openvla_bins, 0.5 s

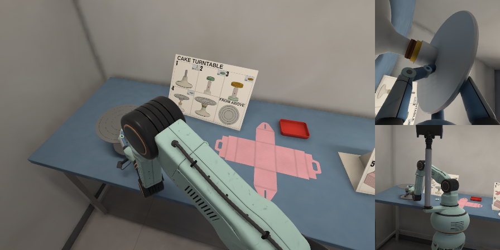R -248 18 758, -48 -76 44, 11 -54 -83, 0, tips 0 -12 146, 5 4 145, -5 4 145. Base. Head -20 47. Camera 708, 0 -69 -73

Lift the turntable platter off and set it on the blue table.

124 101 99 135 126 130 66 128 128 128 127 128 128 127 129 130 128 128 128 128 128
